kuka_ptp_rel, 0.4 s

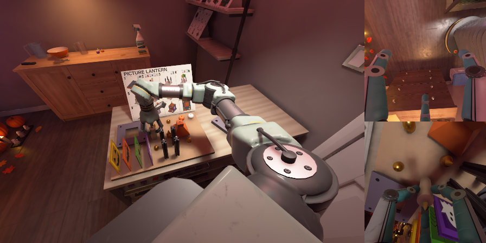R joints 72 40 -75 95 -142 115 38, 524 -221 86, 0 0 -100, -91 40 0, 26, tips 0 -21 146, 18 11 146, -19 10 146. L joints 48 96 -37 116 -123 122 -109, 308 503 236, 0 0 -100, 0 -100 0, 142, tips 0 82 147, 71 -41 147, -71 -41 147. Torso joints 373. Base. Head -40 46. Camera 87 -51 609, 53 -45 -72, -65 -76 0

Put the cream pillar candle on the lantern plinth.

R: PTP_REL {A1 6.12, A2 0.94, A3 -0.12, A4 1.66, A5 2.08, A6 5.73, A7 0.17}
R: GRIP(11.4)
R: SET_index({index_x -0.3, index_y -0.4, index_z 1.0})
L: PTP_REL {A1 0.03, A2 0.09, A3 -0.08, A4 0.03, A5 0.11, A6 -0.14, A7 0.04}
